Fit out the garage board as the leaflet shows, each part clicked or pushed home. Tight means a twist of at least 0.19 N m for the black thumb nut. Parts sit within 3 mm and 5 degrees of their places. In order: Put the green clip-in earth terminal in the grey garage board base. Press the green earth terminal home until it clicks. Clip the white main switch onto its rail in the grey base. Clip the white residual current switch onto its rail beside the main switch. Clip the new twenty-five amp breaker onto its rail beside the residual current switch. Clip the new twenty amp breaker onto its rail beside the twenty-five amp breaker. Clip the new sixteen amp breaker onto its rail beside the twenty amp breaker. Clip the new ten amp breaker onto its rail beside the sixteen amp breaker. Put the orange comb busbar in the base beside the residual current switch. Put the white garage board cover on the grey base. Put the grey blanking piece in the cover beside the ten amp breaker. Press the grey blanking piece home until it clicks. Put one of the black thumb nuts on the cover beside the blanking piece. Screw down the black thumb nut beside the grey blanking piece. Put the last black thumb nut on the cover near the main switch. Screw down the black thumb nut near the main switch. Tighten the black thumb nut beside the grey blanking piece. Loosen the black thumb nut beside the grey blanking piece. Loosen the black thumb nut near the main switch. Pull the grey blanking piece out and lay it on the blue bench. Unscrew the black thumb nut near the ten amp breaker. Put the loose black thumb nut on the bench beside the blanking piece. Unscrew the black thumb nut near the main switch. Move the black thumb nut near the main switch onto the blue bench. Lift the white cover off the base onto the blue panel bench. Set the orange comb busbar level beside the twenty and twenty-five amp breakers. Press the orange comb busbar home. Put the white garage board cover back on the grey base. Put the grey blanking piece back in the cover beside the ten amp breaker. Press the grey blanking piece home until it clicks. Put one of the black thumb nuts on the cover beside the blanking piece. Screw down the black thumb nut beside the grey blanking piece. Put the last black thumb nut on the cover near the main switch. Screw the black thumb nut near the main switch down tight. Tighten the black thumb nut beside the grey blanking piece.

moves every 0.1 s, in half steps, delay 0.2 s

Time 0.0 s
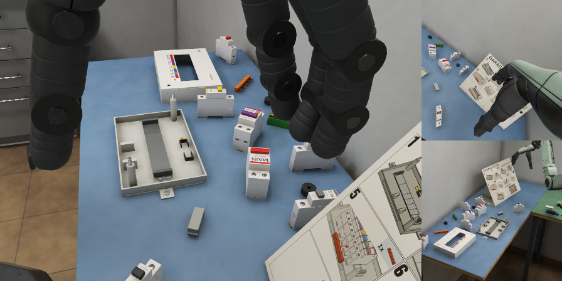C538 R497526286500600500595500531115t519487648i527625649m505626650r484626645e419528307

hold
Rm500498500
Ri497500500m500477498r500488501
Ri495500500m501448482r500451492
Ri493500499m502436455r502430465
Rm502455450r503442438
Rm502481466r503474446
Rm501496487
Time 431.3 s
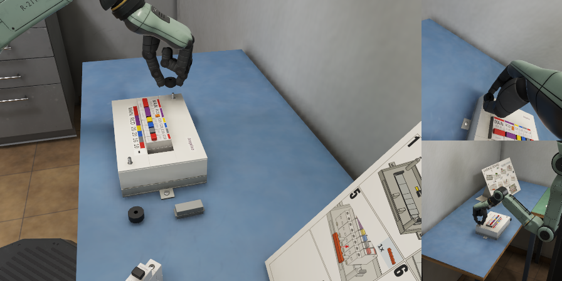C538 R480588417500600499599500512010t520535649i521574650m508554576r487551568e371562393

R494568521
R496558508
R498544501
R500524500
hold
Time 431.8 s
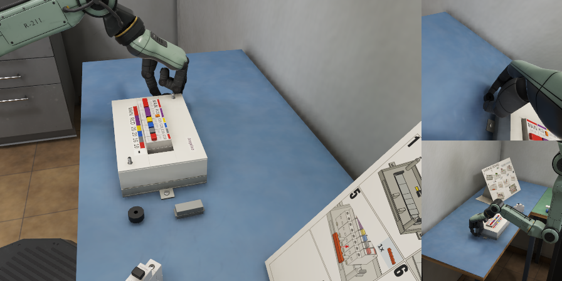C538 R477604425500600499599500514010t520535649i521574650m508554576r487550567e367562392

hold
hold
R499510496503500503500
hold
R499500496
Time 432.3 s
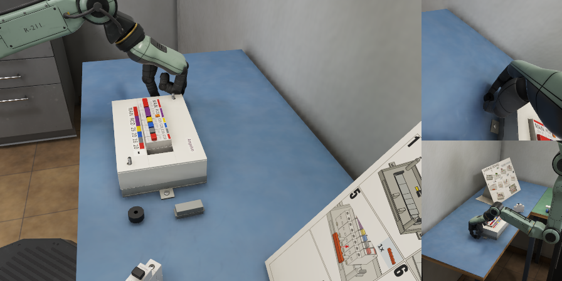C538 R477607425500600498599500514010t520535649i521574650m508554576r487550567e366562392

R498494504
R496490514
R493492526t501511497i502489497r500501500
R490500532
R492506525i502488497
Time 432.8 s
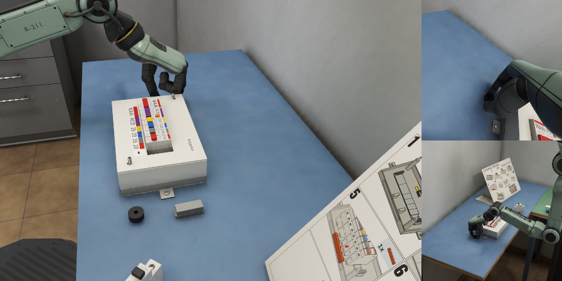C538 R476606427500600499599500514010t520535649i521574650m508554576r487551567e367562392

R497510513
hold
Rt501512497i502487496
Rt501513497
hold
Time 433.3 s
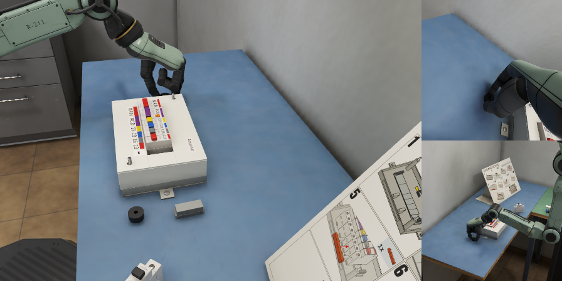C538 R475607432500600499599500514010t520535649i521574650m508554575r487551567e367562392

Rt501510497i501490497
Rt500503499i500497499
R500500500t500499500i500501500
hold
Ri500501500
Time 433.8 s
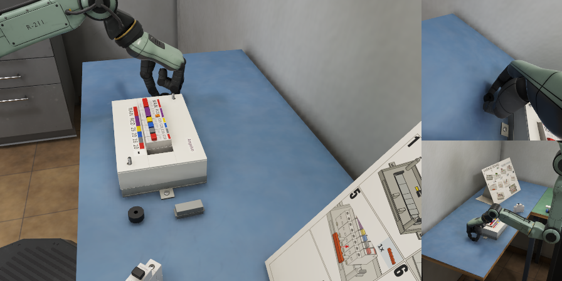C538 R475607432500600500599500514012t519534649i521575650m508554575r487551567e367562392

R500500500t500499500i500501500
Rt500497500i500503500
R500496500t500494500i499508500m500499503r500499503
R500492500t500496500i498509500m500499505r500499506
R500476500t500499500i499504500m500500507r500499506
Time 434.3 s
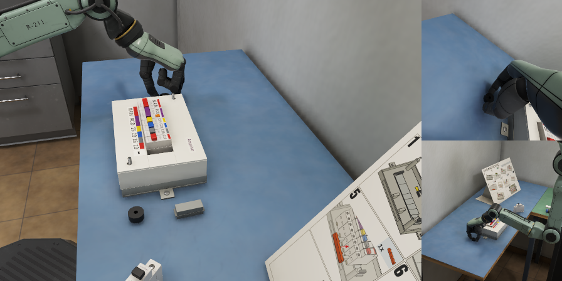C538 R475606432500600499599500514017t519530649i521579650m508554576r487551568e367562392

R500464500t500502500m500500507r500499507
R500468500i500498500m499501505r500499506
R500482500m499501504r500499505
R500492500m500500503
Rr500499501
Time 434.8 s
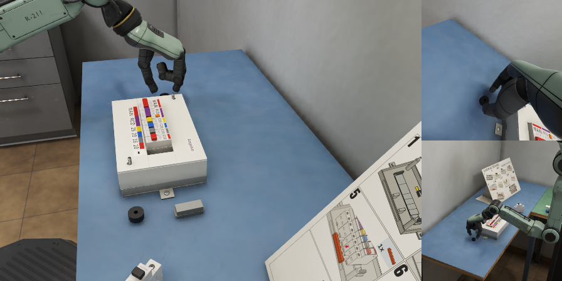C538 R475600432500600500599500514019t519530649i520583650m508553585r487549578e368562392

Rm500500502
Rm500500502
hold
Rt500496501i500506501m500500506r500500501
Rt500483502i502520502m499502523r500498516
Rt500468501i501532500m497527549r498513546
Rt500464498i503531498m495564552r497547562
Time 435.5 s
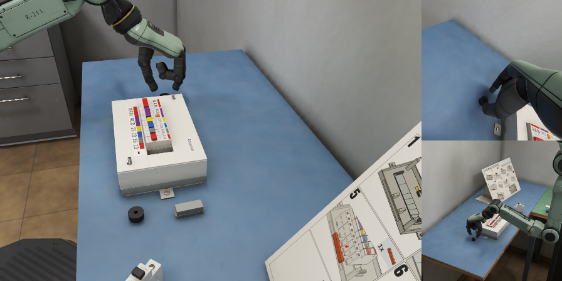C538 R475599432500600499599500514023t519528650i520587651m508552593r487548581e368562392

Rt500474496i506522497m499561533r497576545
Rm500539510r500555518
Rm501519500r500527500
Rr500513498
hold
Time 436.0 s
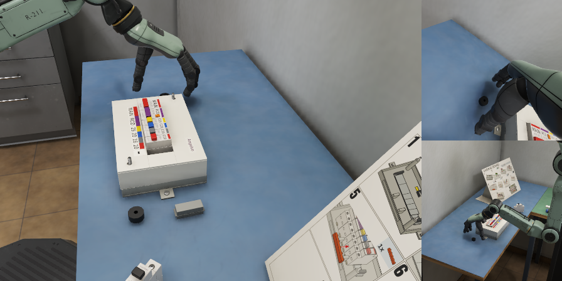C538 R475599432500600499599500514114t519488648i526623650m505618651r484616647e368562392

Rm500501500
hold
R502496499t500506501i500499500m500498500r500498500
R505476488501498502500t500510501i500495500m500495500r500495500
R508454472503498500500t500512501i500493500m500492500r500492500
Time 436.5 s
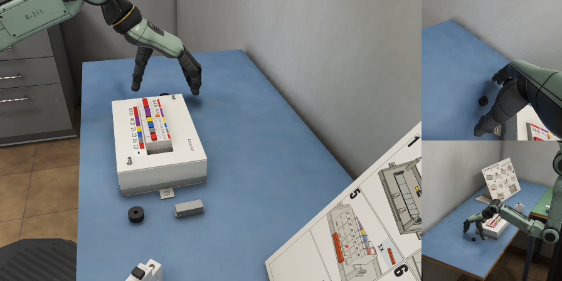C538 R475599432500600499599500514115t519488648i527622650m505625650r484626646e368562393

R515442446504498502500t500511500i501494499m500490500r500490500
R521440420505496503500t500510500m500489500r500489500
R525452406507494505500t500510500i500495499m500489500r500489500
R527468404507494505500i500493499m500489500r500490500
R527480402507496505500t500506500i500490500m500490500r500490500
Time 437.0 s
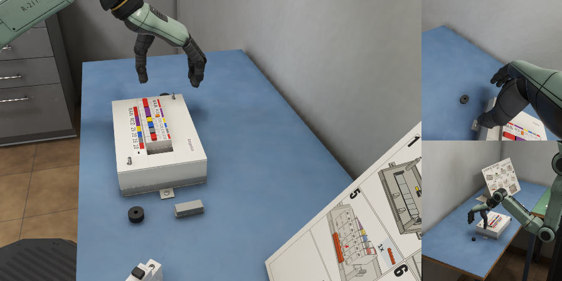C538 R480585415497600504598502518085t519506649i527611650m505610650r484610645e374562393

R528492396507496505500t500504500i500495500m500495500r500495500
R529500392507494505500t500503500i500495500m500496500r500495500
R533504386507494505500t500501500i500499500m500499500
R531508391505494503500t500505500i500496500m500498500r500498500
R527512404505494503500t500501500i500498500
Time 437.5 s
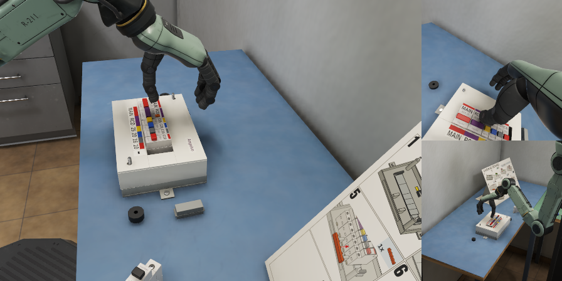C538 R488583386493599512597504524069t519513649i527601650m505600650r484600645e388560388

R521516428504496505500t500504500i500497500m500498500
R511522454t500498500i500499500m500499500
R506522476500500500500
Rt500498500i500501500
hold
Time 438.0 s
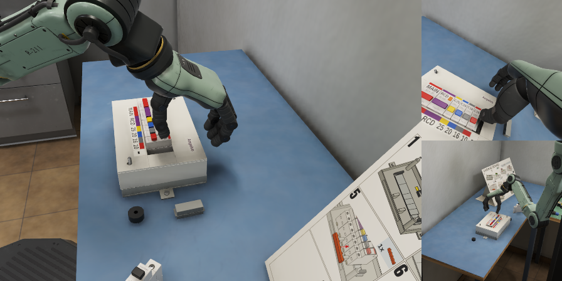C538 R492588369489598516596506527065t519514649i527598650m505598650r484599645e396558381

R500500500
hold
R500506500
R500516500498500501500
R502524499
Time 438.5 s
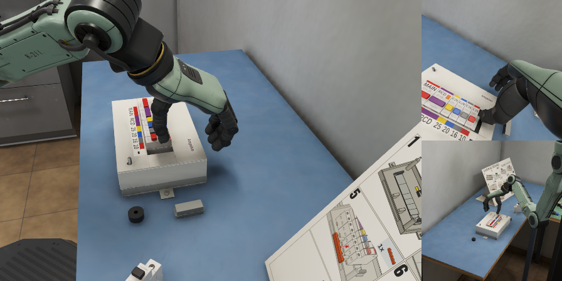C538 R492589369490598515596506527066t519514649i527599650m505598650r484599645e396558381

R501526502
R500524500
R500518500
R498512501
hold
